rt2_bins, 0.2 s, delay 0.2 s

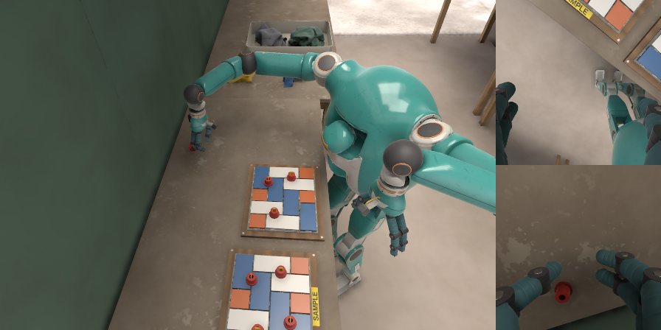R 519 -362 93, -1 1 -100, 80 60 0, 36, tips 0 -27 145, 12 27 146, -12 26 147. L 322 346 285, 0 0 -100, 0 -100 0, 126, tips 0 75 145, 12 -74 147, -12 -74 147. Base. Camera 782 627 995, -29 -63 -72, -89 46 -5

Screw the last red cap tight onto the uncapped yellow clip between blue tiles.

0 135 101 116 130 128 151 182 128 128 128 128 128 128 128 128 128 128 128 128 128 128 128 0 128 128 128 128 128 128 128 128 128 128 128 128
